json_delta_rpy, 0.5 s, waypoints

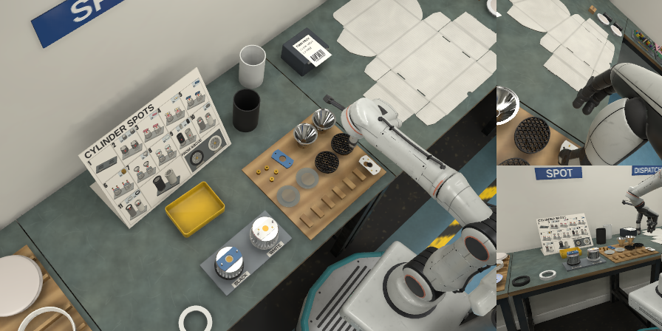R 451 -221 132, 1 2 -100, -8 -100 -2, 75, tips 21 18 177, 34 114 178, 9 115 178, -14 57 94, -30 56 84. Base. Camera 214 678 1566, 26 -36 -89, -76 -65 4

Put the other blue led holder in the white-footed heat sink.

{"arm": {"position": {"x": 55.2, "y": 59.0, "z": 1.0}, "rotation": {"roll": -0.7, "pitch": 0.0, "yaw": 31.8}, "thumb": {"thumb_x": 0.1, "thumb_y": 0.2, "thumb_z": 0.0}, "index": {"index_x": 0.0, "index_y": 0.8, "index_z": 0.0}, "middle": {"middle_x": 0.0, "middle_y": 0.8, "middle_z": 0.0}, "ring": {"ring_x": 0.0, "ring_y": 0.0, "ring_z": -0.8}, "little": {"little_x": 0.1, "little_y": -0.2, "little_z": -0.2}}, "base": {"forward": 0.0, "left": -0.2, "turn_left": 0.0}}
